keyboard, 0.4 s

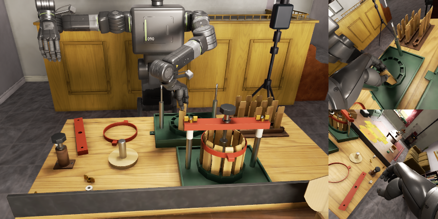R -437 298 1031, 0 100 0, 32 0 -95, 30, tips 15 24 124, 21 69 125, 4 69 125, -12 70 122, -28 72 109. L 84 507 1000, 18 98 -8, -43 1 -90, 4, tips 15 -37 124, 24 -56 126, 7 -56 125, -10 -43 56, -22 -42 51. Base. Camera 674, 0 46 89, 100 0 0

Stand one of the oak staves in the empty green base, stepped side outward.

L> f15 x4 thumb -1 7 3 index 2 -4 2 middle 0 -4 2
